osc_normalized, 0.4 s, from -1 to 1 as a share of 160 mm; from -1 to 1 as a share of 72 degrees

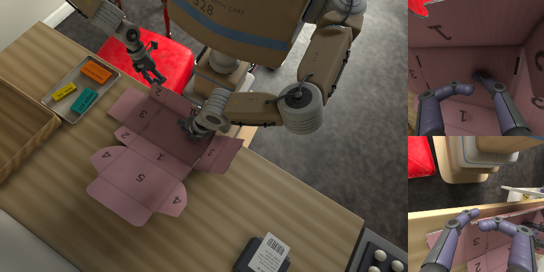R 242 -166 34, 2 38 -93, 6 92 38, 0, tips 0 0 146, 0 11 108. L 351 39 17, -1 -27 -96, 6 96 -27, 0, tips 0 -1 146, 0 -11 108. Base. Camera 698 216 945, -37 -13 -92, -48 88 6

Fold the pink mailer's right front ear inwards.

[0.036, 0.007, 0.017, 0.000, 0.000, 0.000, 1.00, 0.000, 0.000, 0.000, 0.000, 0.000, 0.000, 0.000, 0.000, 0.000, 0.000, 0.000, 0.000, 0.81, 0.000, 0.000, 0.000, 0.000, 0.000, 0.000, 0.000, 0.000, 0.000]
